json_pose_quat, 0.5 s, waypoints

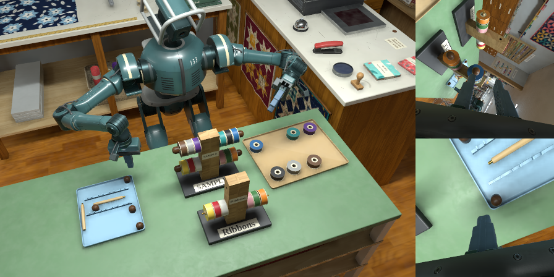R 441 -311 93, 5 5 -100, -32 -95 -7, 0. L 496 246 260, 56 -78 -27, 36 -6 93, 32. Base. Camera 1414 -349 1219, -64 23 -73, 35 94 -1
{"right": {"position": [0.441, -0.311, 0.093], "rotation": [0.031, -0.986, 0.161, -0.020], "gripper": 0.000}, "left": {"position": [0.496, 0.246, 0.260], "rotation": [0.594, 0.721, 0.340, 0.109], "gripper": 0.032}, "base": [0.000, 0.000, 0.000]}

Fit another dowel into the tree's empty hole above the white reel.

{"left": {"rotation": [0.594, 0.721, 0.341, 0.109]}, "base": [-0.006, -0.075, 0.032]}
